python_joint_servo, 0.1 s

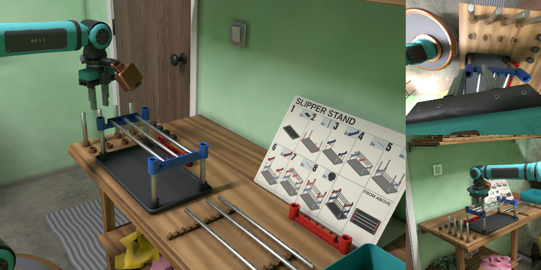R joints -34 -16 110 0 86 84, 423 242 205, -1 0 -100, 77 63 0, 38. Base. Camera 428 -1048 671, 23 88 -41, 97 -25 2
arm.servo_j([-0.586, -0.271, 1.915, 0.006, 1.498, 1.468])
arm.gripper.move(0.038)
base.move(0.000, 0.000, 0.000)

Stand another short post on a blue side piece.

arm.servo_j([-0.719, -0.255, 1.919, 0.011, 1.476, 1.501])
